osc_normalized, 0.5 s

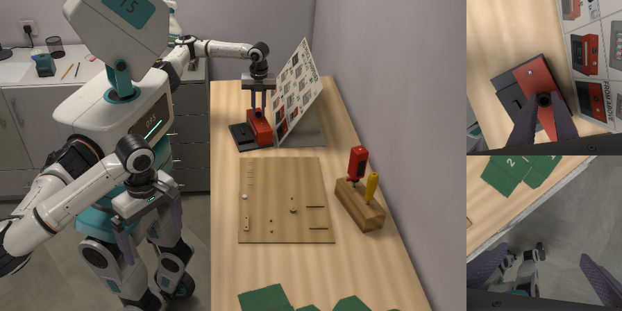R 330 -311 301, 0 0 -100, -36 -93 0, 128. L 275 534 102, 1 0 -100, 94 33 1, 24. Base. Camera 768 -835 1094, -31 70 -64, 92 39 -3

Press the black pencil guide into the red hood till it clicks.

[0.000, 0.000, 0.000, 0.000, 0.000, 0.000, -1.00, -0.011, -0.001, -0.037, 0.000, 0.000, 0.000, 0.77, 0.000, 0.000, 0.000]
